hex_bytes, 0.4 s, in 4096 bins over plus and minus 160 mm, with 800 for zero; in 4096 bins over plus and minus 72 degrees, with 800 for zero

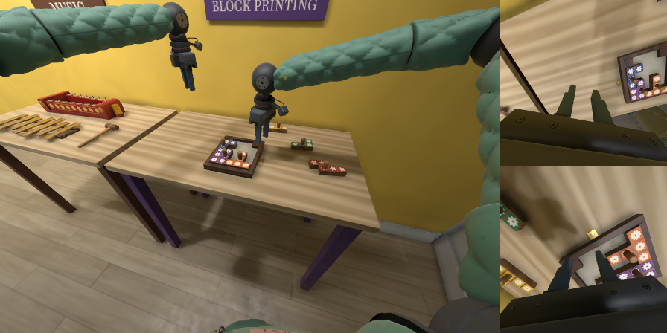R 47 347 570, 0 100 0, -57 0 -82, 44. L -252 209 744, 0 100 0, 67 0 -74, 30. Camera 441, 0 66 75, 100 0 0

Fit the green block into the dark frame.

B7739580280080196F9AA80A8077FF800800801BB0
